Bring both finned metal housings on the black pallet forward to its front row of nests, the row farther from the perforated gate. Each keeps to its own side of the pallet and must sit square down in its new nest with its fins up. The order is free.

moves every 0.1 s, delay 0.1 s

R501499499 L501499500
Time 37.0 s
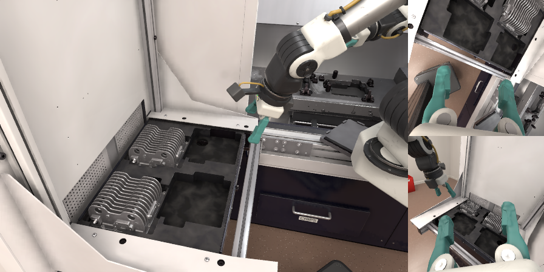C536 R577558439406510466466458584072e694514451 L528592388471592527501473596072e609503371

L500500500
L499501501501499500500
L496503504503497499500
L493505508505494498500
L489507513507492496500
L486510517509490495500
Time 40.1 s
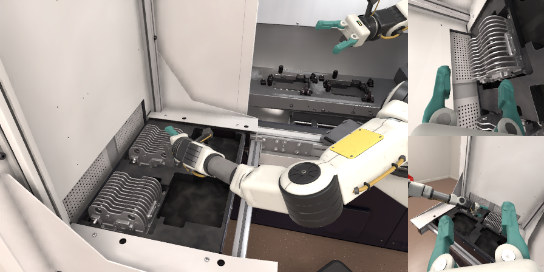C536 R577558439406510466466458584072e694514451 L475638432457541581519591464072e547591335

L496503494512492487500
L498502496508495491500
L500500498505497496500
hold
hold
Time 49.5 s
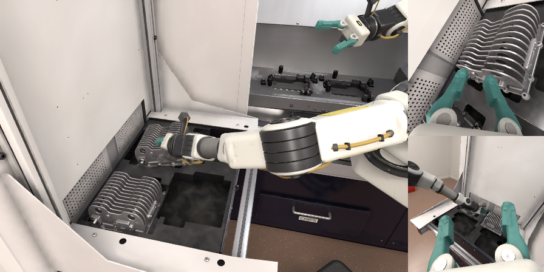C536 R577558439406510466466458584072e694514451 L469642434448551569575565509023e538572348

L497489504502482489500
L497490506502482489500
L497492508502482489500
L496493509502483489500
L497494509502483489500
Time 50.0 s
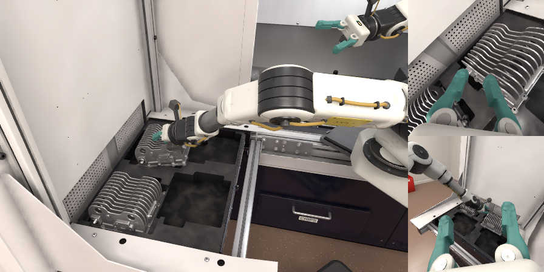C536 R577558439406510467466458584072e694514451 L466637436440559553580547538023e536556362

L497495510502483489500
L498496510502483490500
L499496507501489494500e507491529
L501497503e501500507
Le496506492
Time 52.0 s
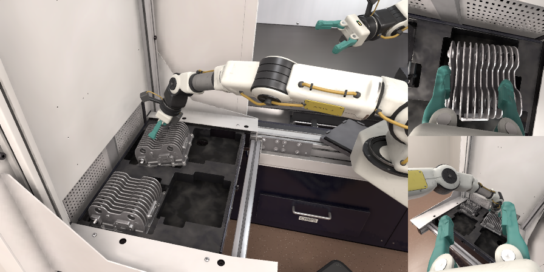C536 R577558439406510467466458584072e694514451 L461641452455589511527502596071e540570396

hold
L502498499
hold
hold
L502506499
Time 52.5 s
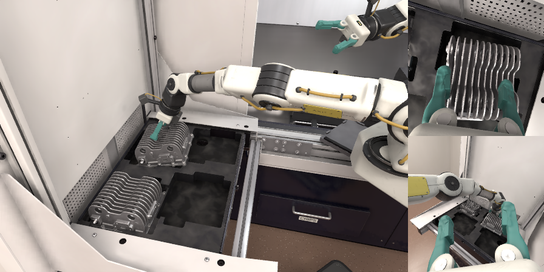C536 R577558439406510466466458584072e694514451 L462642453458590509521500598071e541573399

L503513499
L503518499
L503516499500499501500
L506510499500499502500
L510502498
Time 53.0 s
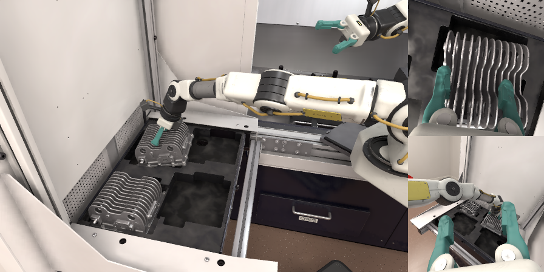C536 R577558439406510466466458584072e694514451 L462648453458590509521500598071e542578400

L514498497500500502500
L516496495
L519496495500501501500
L519496494
R503499499 L519496495
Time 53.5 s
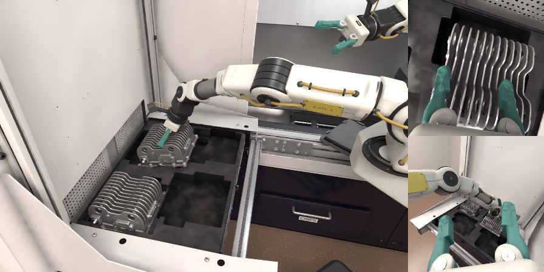C536 R577559439406510466466458584072e694514451 L467649452454589509521501598071e540568396

L517495496501500500500
L508487498
L497478501
L478479508500500503500
L466491513501500505500
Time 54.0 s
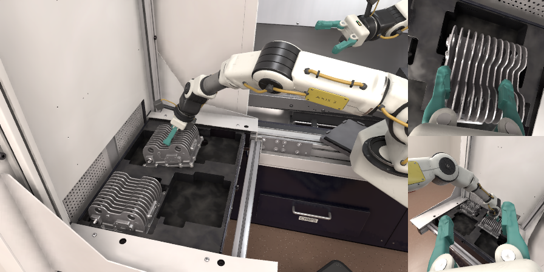C536 R577559439406510466466458584072e694514451 L472644451454588510521500598071e540559393

L473499510
hold
hold
hold
hold
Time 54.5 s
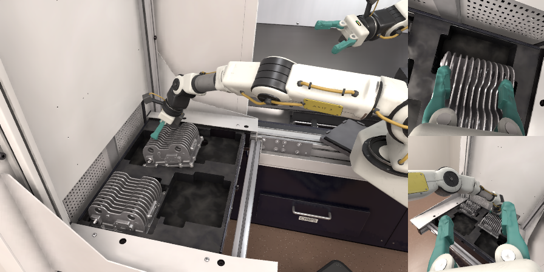C536 R577559439406510466466458584072e694514451 L462643454451586510521500598071e541569397

hold
hold
R501501500
R502503499e499504500 Le501501501
R502506499e500507500 Le500502500
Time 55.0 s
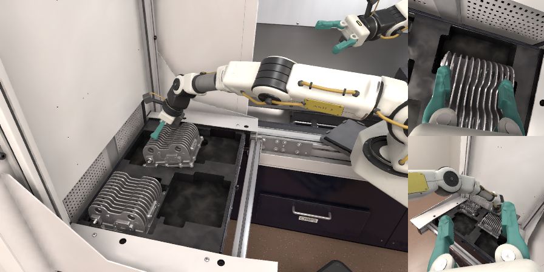C536 R577559439406510466466458584072e694514451 L462642454450586511521500598071e541569397

R502508499e500511500 Le500503499
R502510499e500512501 Le500504498
R502513499e500515500 Le500505498
R502516500e499517500 L501498499e500507498
R501518500e499519500 Le500508497
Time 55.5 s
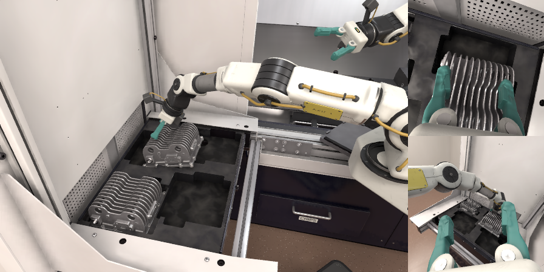C536 R577563439406510466466458584072e694519451 L462642454450586511521500598071e541570397

R501519499e499521500 Le500509497
R502521499e500522500 L502498500e501510497
R502522499e500523501 Le501511498
R502523500e499523501 Le501511498
R501523499e498523501 Le501512498
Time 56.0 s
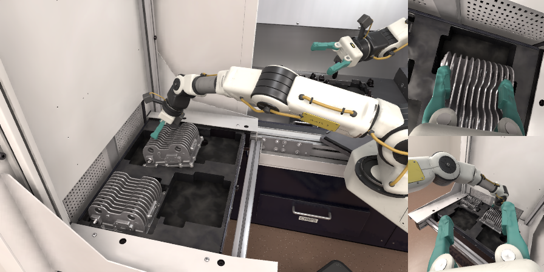C536 R577574439406510466466458584072e694529451 L462642454450586511521500598071e541573395

R501523499e498523501 Le502513498
R502523499e499523501 Le502513498
R502523500e499522501 Le502514499
R502522500e499522500 Le502514499
R502520500e500522500 Le502515500
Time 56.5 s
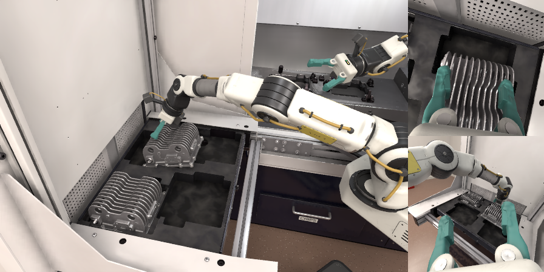C536 R577586439406510466466458584072e693540452 L462642454450586511521500598071e542579393

R502518499e501522499 Le502515500
R501517499e501521499 L501499499e502514500
R501515499e500518500 Le502513500
R501512500e500514500 Le502511501
R502510500e499510500
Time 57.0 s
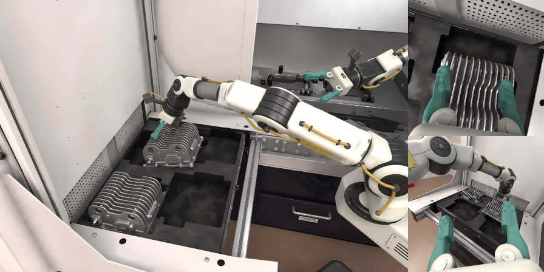C536 R577594439406510467466458584072e694551451 L462642454450586511521500598071e543585393

R502507499e499508501
R502504499e499505501
hold
hold
hold
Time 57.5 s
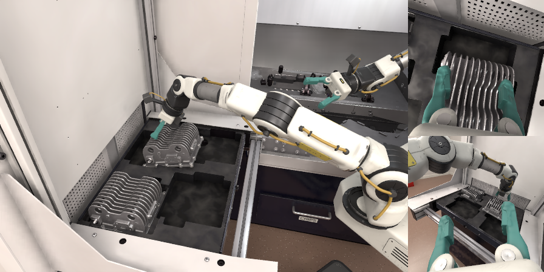C536 R577598439406510466466458584072e694554451 L462642454450586511521500598071e543587393

L488502505501500503500
L475505510501500506500
L471510512502500508500
L476513508502500508500
L483515504502499509500
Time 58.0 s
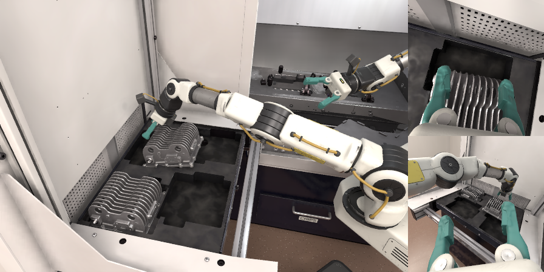C536 R577598439406510467466458584072e694554451 L454644457445583512521500598071e543598401

L489517502501499509500
L495517502
L502516502e496499493
Re499500501 L508510501500501501500e490480483
L513503498
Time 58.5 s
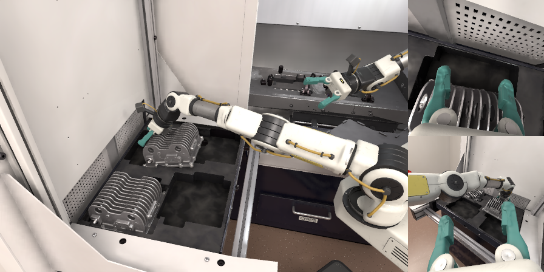C536 R577598439406510467466458584072e694554451 L449653458437577512520501598071e545609406

L518502492
L524500490500501499500
L527500489500501499500
L527499490500502499500
L522496493499502498500
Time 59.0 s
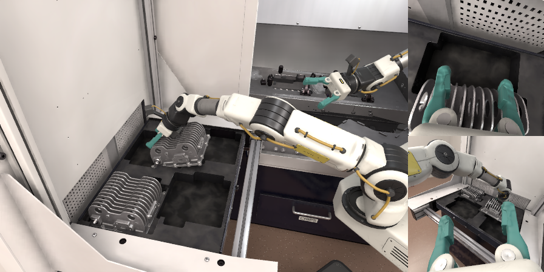C536 R577599439406510466466458584072e694554451 L457654456437576515523500597071e542592394

R502499500 L518492494499502497500
L515492494498501497500
L514490493499500497500
L514491493498500496500
L514491492498500495500
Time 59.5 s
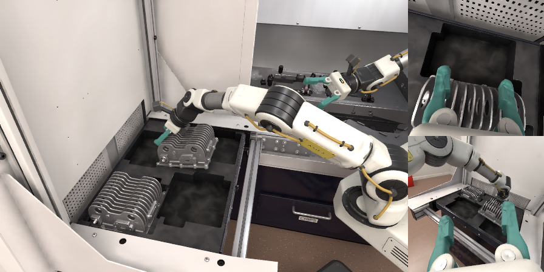C536 R577599439406510466466458584072e694554451 L464649455440578516526500597071e544583390

L514493492498499494500
L515493492498499494500
L514487493498499493500
L515482493497498491500
L521481493497497491500
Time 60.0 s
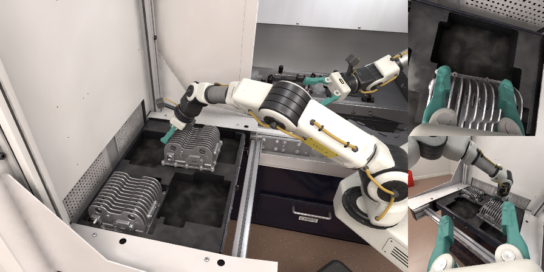C536 R577598439406510466466458584072e694554451 L471645452448584513525500597071e545578387

L530485491497497490500
R501500500 L543491488498498490500
L550495487498498491500
L537498489498499494500
L517499495
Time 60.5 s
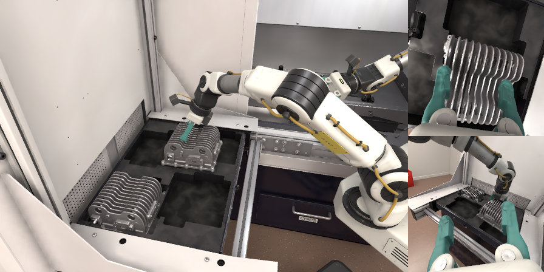C536 R577599439406510466466458584072e694554452 L488640448460591509521500598071e550569381

R501499500
hold
hold
hold
L502504499500500499500
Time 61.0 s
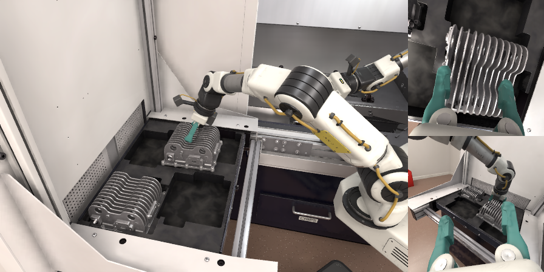C536 R577598439406510466466458584072e694554452 L490640447462592508521501598071e551567381

L502511499
L502515499500500499500
L503514499500500499500
L507509498
L512505497500501499500
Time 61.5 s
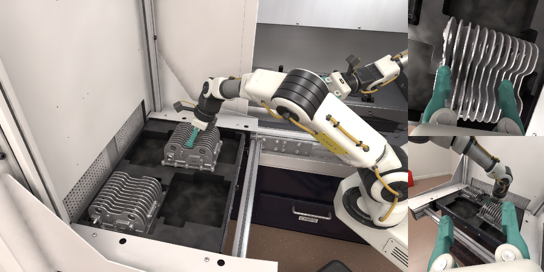C536 R577598439406510466466458584072e694554452 L491646447463593508521500598071e550569381

L518502494501502500500
L526502492
L530503491500501499500
L530504491499502499500
L524504492
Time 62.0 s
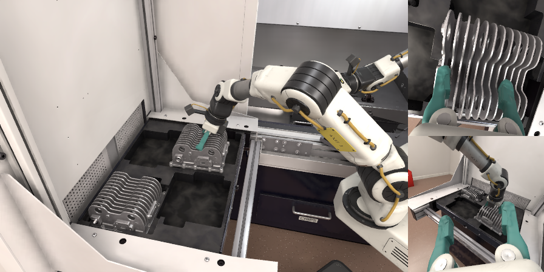C536 R577598439406510466466458584072e694554452 L500647445463593509524500597072e553564379

L517504494500503499500
L511504497500504499500
L508504498500506499500
L506504498500505499500
hold
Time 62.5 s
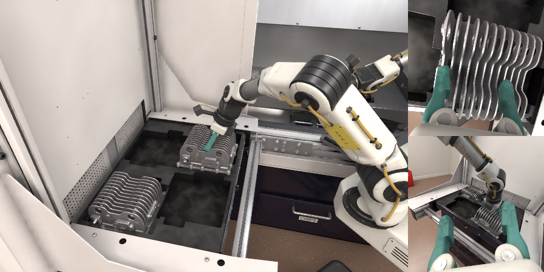C536 R577599439406510466466458584072e694554452 L506647444463593510529501596072e557561377

L506502499501501499500
L506500500501500499500
L506499500501499498500
L506498501
L506498502501498499500
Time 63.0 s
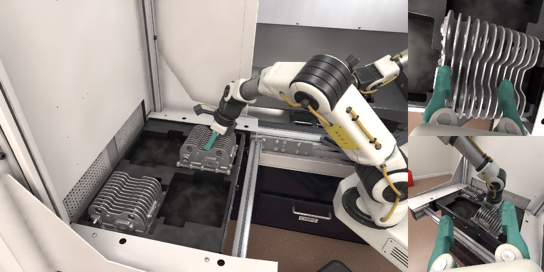C536 R577599439406510467466458584072e694554451 L506647444464593511529501596071e557560377

L506497503
L506497503
L506497503
L505496503
L505494504
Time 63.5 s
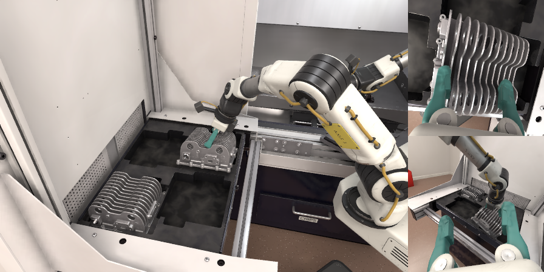C536 R577599439406510466466458584072e694554451 L507645447464592511529500596070e557561378

L504495502
hold
hold
hold
L501492499498506504500
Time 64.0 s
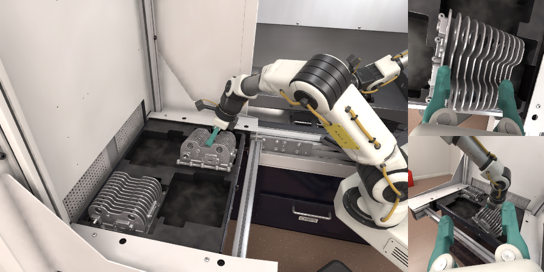C536 R577598439406510466466458584072e694554451 L507644447464593511528500596071e557561378

L501485498496513508460
L501481497495518510460
L500482496495518511460
L499484494496518511500
L500485493496518511463
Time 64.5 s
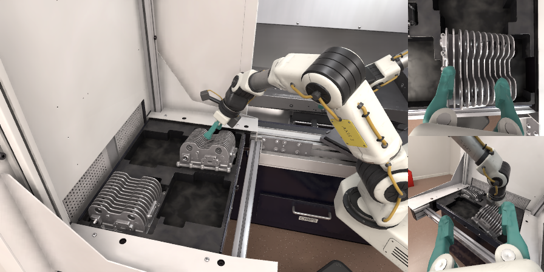C536 R577598439406510466466458584072e694554452 L507638446454588514549511586047e561557377

L500487491496518511500
L500488491495518511500
L501489490495519510500
L501490489495518510500
L501492488496518511500
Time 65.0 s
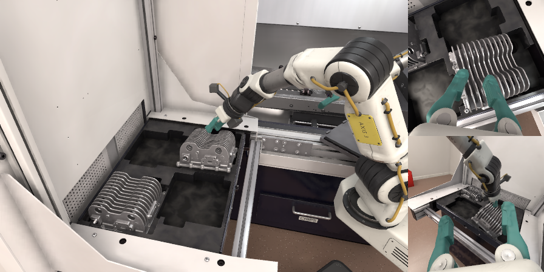C536 R577598439406510466466458584072e694554452 L507632442445580524570528566022e569551372

L501493489496518511500
L501494488496519511500
L500495488495518511500
L500496488495518511500
L501497488496518511500
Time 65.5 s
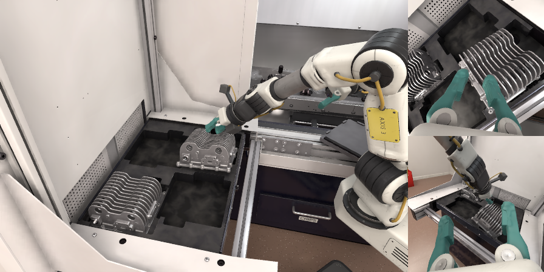C536 R577598439406510466466458584072e694554452 L507629437440572536579547539022e579546371

L502500488496518510500
L503502488495518510500
L502502489495518510500
L501502490496519511500
L501502492496519511500
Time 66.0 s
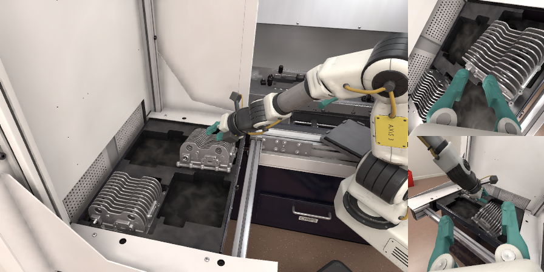C536 R577598439406510466466458584072e694554452 L508630431441565548578562510022e580546363

L501504493496519511500
L502506494496519511500
L503508495496518511500
L503508496496518511500
L502509498496518511500
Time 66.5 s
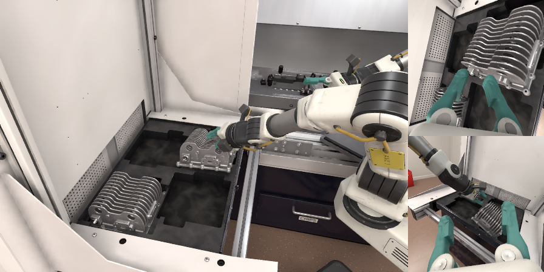C536 R577598439406510466466458584072e694554452 L508633429447559560565574485022e571554346

L502511500496519511500
L503512501496517510500
L503508501497511506500
hold
hold
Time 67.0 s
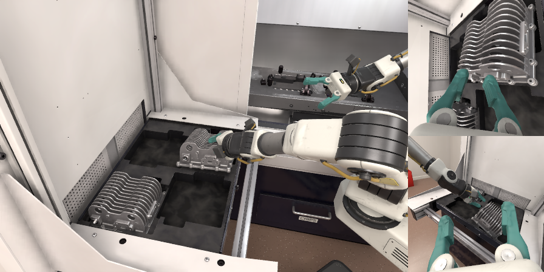C536 R577598439406510466466458584072e694554452 L509638429456556570545582464022e564564337

hold
L501507505502500499500
L502515509503500498500
L503514510
L503507508501500499500
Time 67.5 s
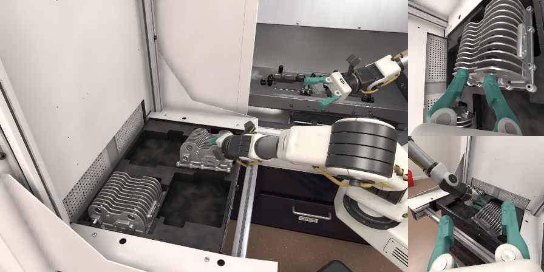C536 R577598439406510467466458584072e694554452 L509642431457555572546582465022e561567336

L504501506
L504500505
L503500504
hold
hold
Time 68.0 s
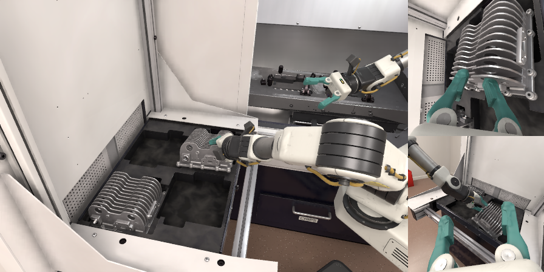C536 R577598438406510466466458584072e694554452 L509643433457555572546582466022e558569338

hold
L503500501500500499489
hold
hold
hold
L503499502
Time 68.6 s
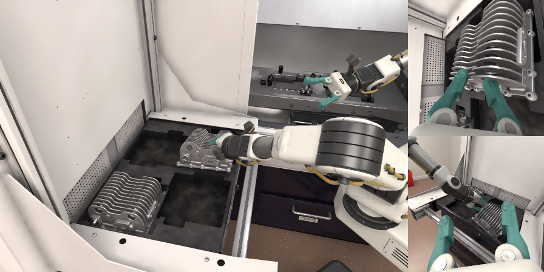C536 R577598439406510467466458584072e694554452 L509643433457555572547581465020e558568339

hold
hold
L502499500500500500494
L502499500500500501494
L502499500500500500494
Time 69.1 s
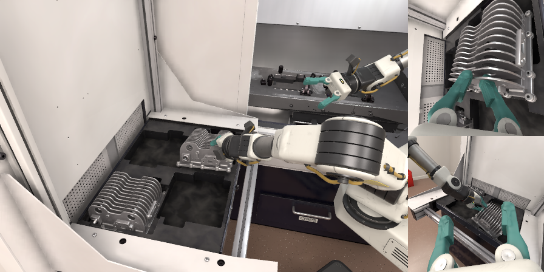C536 R577598439406510466466458584072e694554452 L510643434457555572547581465011e558568339

hold
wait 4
L501496501498500499500
L501493502496500499500
L500489504494501499500
L500487505493502499500
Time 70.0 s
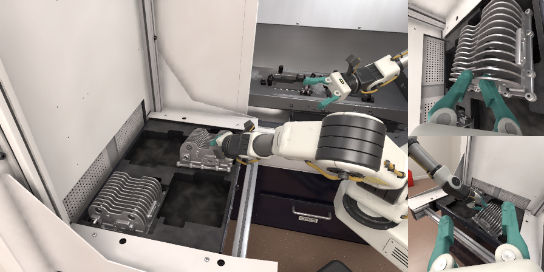C536 R577598439406510466466458584072e694554452 L509643434457557570547580463010e559566341

L501486507493502500500
L501488506494501501500
L501489504
L502492504499500500500
L505496507502499499500
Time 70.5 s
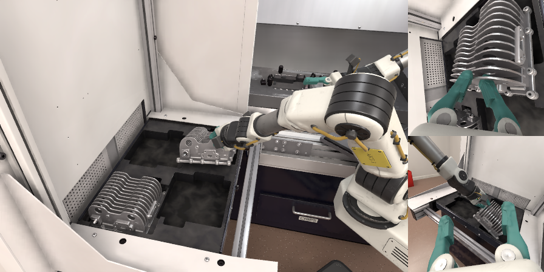C536 R577598439406510467466458584072e694554452 L509639437459564565546576454010e564557351

L507500510503497499500
L506501508503498499500
hold
hold
L500498500
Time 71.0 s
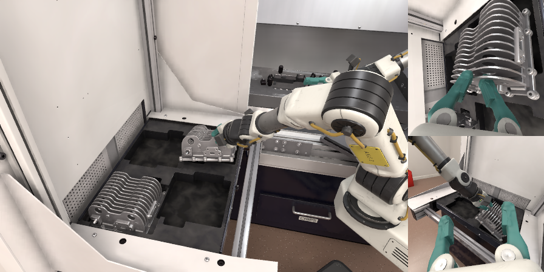C536 R577598439406510466466458584072e694554452 L510639440458562566548577458010e563557353

hold
L502500504502499500500
L503503511505499499500
L503504514505499498500
L502502509
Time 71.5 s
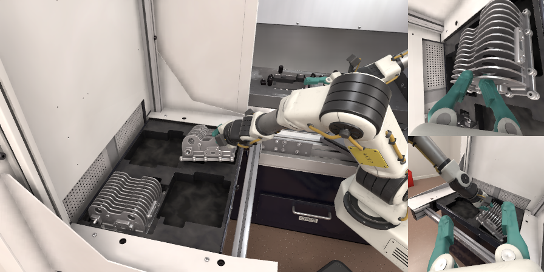C536 R577598439406510466466458584072e694554452 L511639441457561567548578460010e561559353

hold
hold
L502497499501500500500
hold
hold
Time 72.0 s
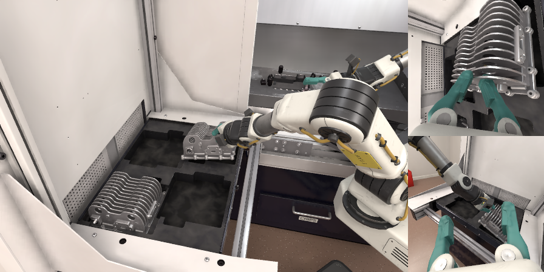C536 R577598439406510467466458584072e694554452 L511641444458560568549578462010e559561353

L502499505500502502500
L504501511500504503500
L507504514501503504500
L509507512503501505500
L508509506505500504500
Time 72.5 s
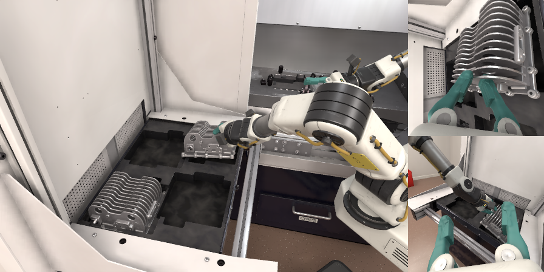C536 R577598438406510466466458584072e694554452 L512641446458558570546580461010e556563354

L507510501506500503500
L505510496508500501500
L504512494509500501500
L503513494509500500500
L503512494509500499500e489542475
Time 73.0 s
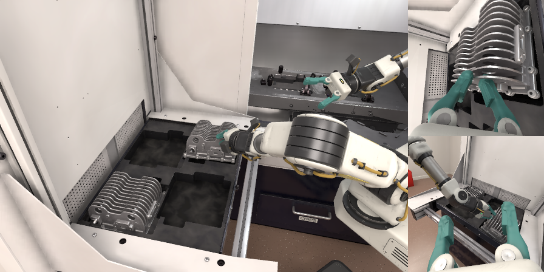C536 R577598439406510466466458584072e694554452 L514647448454548575540587469009e548575347

L502511495509500498500
L501509496508501498500
L502507497506501498500
L502505498505500499500
L503503499503500499500
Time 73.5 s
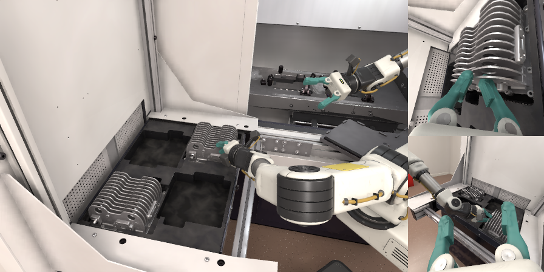C536 R577598439406510466466458584072e694554452 L514653445454536581540590482009e545593336

L503502499502500499500
hold
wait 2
L503501500499501499513
hold
hold
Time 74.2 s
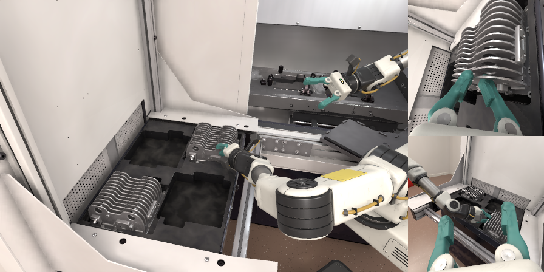C536 R577598439406510466466458584072e694554452 L514654444454532582540591487009e545598334

hold
hold
hold
hold
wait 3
L502501496
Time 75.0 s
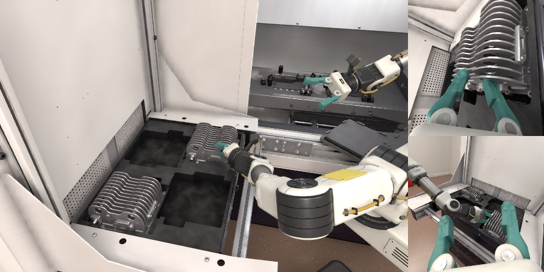C536 R577598439406510466466458584072e694554452 L514654444454533582540591486021e545598334

L500501489
L499497484
L498491484
L499489489
hold
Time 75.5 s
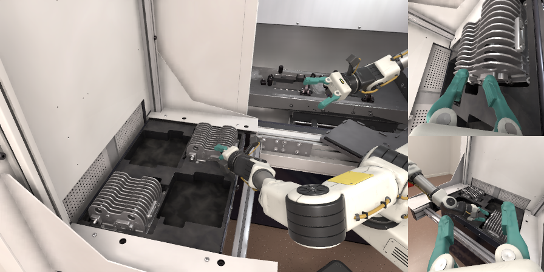C536 R577598439406510466466458584072e694554452 L514653439454533582540590486022e548597330

hold
hold
L501499500
L500497499500499500500
L497487496498493501500
L494477493495486502500
